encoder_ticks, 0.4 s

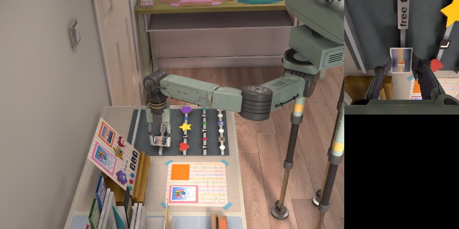R joints -39 107 93 94 78 89 58, 767 -56 33, 4 9 -99, -93 37 0, 48. Torso joints 558. Base. Camera 1050 1100 1031, -22 -77 -60, -95 32 -6
1602,3263,3109,3115,2941,3056,2708,48,558,0,0,2048

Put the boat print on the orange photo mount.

1581,3251,3075,3090,2897,3062,2746,48,558,0,0,2048
